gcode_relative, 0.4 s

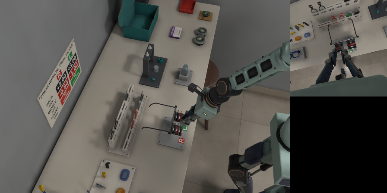R 445 -34 186, 43 -4 -90, -9 -100 0, 17. Camera 489 653 1247, 10 -59 -80, -98 -18 0

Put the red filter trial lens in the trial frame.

G91 G1 X-2.0 Y1.2 Z-21.9 A0.0 B-0.3 C-0.2 S11.6
